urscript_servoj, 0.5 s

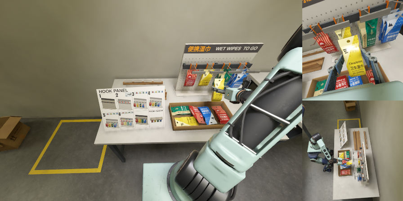R joints 45 30 -8 119 106 48 37, 527 -330 225, 86 1 -51, 0 -100 0, 66. Torso joints 321. Base. Camera -2 134 715, 66 -1 -75, -2 -100 0
servoj([0.7901, 0.5273, -0.1433, 2.0748, 1.8470, 0.8419, 0.6509])
rq_move(134)
set_torso([0.321])
set_base([0.000, 0.000, 0.0000])

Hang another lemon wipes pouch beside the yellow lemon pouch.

servoj([0.7914, 0.5513, -0.1191, 2.1000, 1.9747, 0.9097, 0.5370])
rq_move(136)
set_base([0.000, 0.000, -0.0001])
